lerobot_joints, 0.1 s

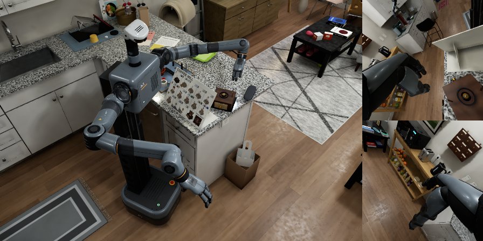R joints 53 92 -53 98 86 -51 20, 629 -442 398, 0 0 -100, 100 7 0, 96, tips 16 -13 122, 29 106 123, 6 107 124, -18 107 121. L joints 17 70 5 69 103 -104 -87, 461 554 297, -2 -2 -100, -19 98 -2, 28, tips 17 -25 124, 26 -69 125, 6 -69 125, -13 -40 66. Torso joints 923. Base. Camera 879 -1016 1494, -34 61 -71, 89 46 -2
{"right_j1.pos": 52.6, "right_j2.pos": 92.3, "right_j3.pos": -52.7, "right_j4.pos": 97.8, "right_j5.pos": 85.6, "right_j6.pos": -51.1, "right_j7.pos": 20.0, "right_grip.pos": 100, "right_thumb_x.pos": 16.5, "right_thumb_y.pos": -12.9, "right_thumb_z.pos": 121.8, "right_index_x.pos": 29.1, "right_index_y.pos": 106.0, "right_index_z.pos": 123.5, "right_middle_x.pos": 5.6, "right_middle_y.pos": 106.8, "right_middle_z.pos": 124.4, "right_ring_x.pos": -18.0, "right_ring_y.pos": 106.9, "right_ring_z.pos": 121.0, "left_j1.pos": 16.5, "left_j2.pos": 69.8, "left_j3.pos": 4.8, "left_j4.pos": 68.9, "left_j5.pos": 103.2, "left_j6.pos": -104.0, "left_j7.pos": -86.6, "left_grip.pos": 29, "left_thumb_x.pos": 16.8, "left_thumb_y.pos": -24.7, "left_thumb_z.pos": 123.8, "left_index_x.pos": 25.5, "left_index_y.pos": -69.1, "left_index_z.pos": 124.9, "left_middle_x.pos": 5.6, "left_middle_y.pos": -68.8, "left_middle_z.pos": 124.9, "left_ring_x.pos": -13.1, "left_ring_y.pos": -40.0, "left_ring_z.pos": 66.3, "t1.pos": 923.3, "forward.pos": 0.0, "left.pos": 0.0, "turn_left.pos": 0.0}

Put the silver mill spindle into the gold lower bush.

{"right_j1.pos": 52.6, "right_j2.pos": 92.0, "right_j3.pos": -52.7, "right_j4.pos": 97.1, "right_j5.pos": 85.9, "right_j6.pos": -51.1, "right_j7.pos": 19.4, "right_grip.pos": 100, "right_thumb_x.pos": 16.7, "right_thumb_y.pos": -12.4, "right_thumb_z.pos": 122.0, "right_index_x.pos": 29.4, "right_index_y.pos": 106.5, "right_index_z.pos": 123.1, "right_middle_x.pos": 5.6, "right_middle_y.pos": 106.8, "right_middle_z.pos": 124.5, "right_ring_x.pos": -17.6, "right_ring_y.pos": 106.9, "right_ring_z.pos": 121.0, "left_j1.pos": 16.8, "left_j2.pos": 69.6, "left_j3.pos": 4.5, "left_j4.pos": 69.0, "left_j5.pos": 103.0, "left_j6.pos": -103.9, "left_j7.pos": -86.4, "left_grip.pos": 29, "left_thumb_x.pos": 16.7, "left_thumb_y.pos": -24.9, "left_thumb_z.pos": 123.7, "left_index_x.pos": 25.9, "left_index_y.pos": -68.5, "left_index_z.pos": 125.0, "left_middle_x.pos": 5.6, "left_middle_y.pos": -68.8, "left_middle_z.pos": 124.9, "left_ring_x.pos": -13.3, "left_ring_y.pos": -40.1, "left_ring_z.pos": 65.6, "t1.pos": 923.3, "forward.pos": -19.4, "left.pos": -0.7, "turn_left.pos": 4.5}
